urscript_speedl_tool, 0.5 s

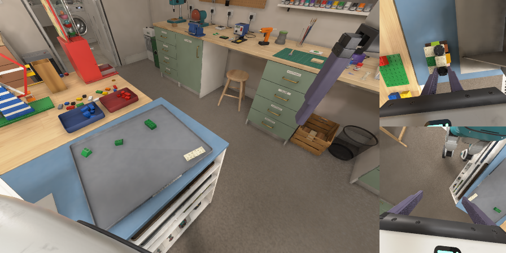R 269 181 183, 0 100 0, -94 0 34, 128. L -815 458 35, -1 100 0, 69 1 -72, 30. Base. Head 20 45. Camera 1368, 0 71 71, 100 0 0

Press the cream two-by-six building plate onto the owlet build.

speedl(in_tool([0.000, 0.000, 0.000, 0.00, 0.00, 0.00]), a=5) # right
rq_move(0) # right
speedl(in_tool([0.000, 0.000, -0.014, 0.00, 0.00, 0.00]), a=5) # left
rq_move(171) # left
set_base([0.000, 0.000, 0.000])
set_head([0.00, 0.00])
